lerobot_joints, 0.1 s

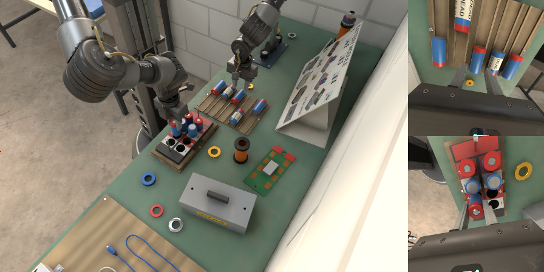R joints 74 24 -126 112 -54 -29 74, 355 -193 904, 0 1 -100, 99 17 0, 31. L joints 66 17 -114 97 -61 -27 88, 385 129 874, 0 0 -100, -99 -17 0, 41. Torso joints 945. Base. Camera 894 -529 1708, -43 38 -82, 70 71 -4
{"right_j1.pos": 74.0, "right_j2.pos": 23.8, "right_j3.pos": -125.9, "right_j4.pos": 112.0, "right_j5.pos": -54.0, "right_j6.pos": -28.6, "right_j7.pos": 73.7, "right_grip.pos": 28, "left_j1.pos": 65.6, "left_j2.pos": 16.5, "left_j3.pos": -114.4, "left_j4.pos": 97.0, "left_j5.pos": -60.8, "left_j6.pos": -26.6, "left_j7.pos": 88.1, "left_grip.pos": 37, "t1.pos": 944.8, "forward.pos": 0.0, "left.pos": 0.0, "turn_left.pos": 0.0}

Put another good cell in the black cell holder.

{"right_j1.pos": 72.8, "right_j2.pos": 23.6, "right_j3.pos": -126.0, "right_j4.pos": 110.2, "right_j5.pos": -53.0, "right_j6.pos": -28.7, "right_j7.pos": 72.1, "right_grip.pos": 0, "left_j1.pos": 64.4, "left_j2.pos": 16.0, "left_j3.pos": -115.7, "left_j4.pos": 94.6, "left_j5.pos": -58.4, "left_j6.pos": -26.8, "left_j7.pos": 86.6, "left_grip.pos": 37, "t1.pos": 944.3, "forward.pos": 0.0, "left.pos": 0.0, "turn_left.pos": 0.0}
